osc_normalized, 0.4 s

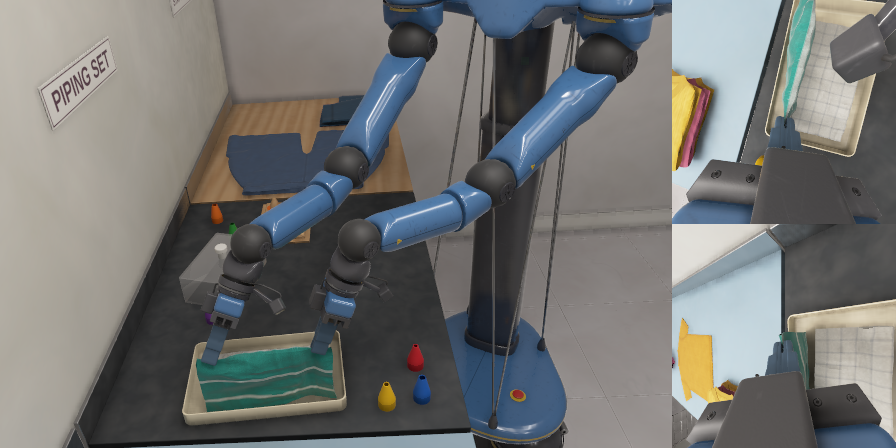R 841 -293 932, 62 -9 -78, -67 -58 -46, 2. L 729 -123 933, 37 -22 -90, -79 -59 -18, 2. Base. Camera 1372 336 1692, -72 -45 -53, -49 87 -6

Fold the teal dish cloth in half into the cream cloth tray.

[-0.221, -0.159, -0.312, 0.035, 0.189, 0.009, 1.00, -0.227, -0.156, -0.310, 0.018, 0.010, -0.004, 1.00, 0.000, 0.000, 0.000]
